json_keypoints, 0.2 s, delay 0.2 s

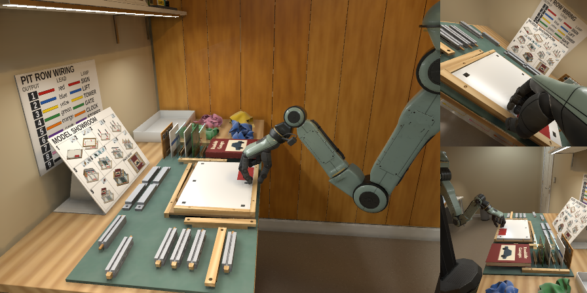R 575 -28 63, 3 4 -100, 98 20 3, 17, tips 19 38 148, 31 74 150, 8 74 150, -14 52 67. Base. Camera 313 970 581, 34 -87 -36, -93 -36 -3
{"arm": {"points": [572.1, -32.1, 183.1, 557.2, -31.3, 62.6, 593.1, -23.8, 63.8], "thumb": [18.8, 38.4, 148.1], "index": [30.5, 74.0, 150.2], "middle": [8.2, 74.4, 149.7], "ring": [-13.7, 51.8, 67.1]}, "base": [0.0, 0.0, 0.000]}

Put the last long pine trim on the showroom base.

{"arm": {"points": [572.1, -32.1, 183.2, 551.8, -32.4, 62.5, 598.6, -22.7, 64.1], "thumb": [19.8, 32.7, 148.3], "index": [30.6, 79.7, 150.3], "middle": [8.2, 80.3, 149.7], "ring": [-13.7, 49.0, 77.7]}}
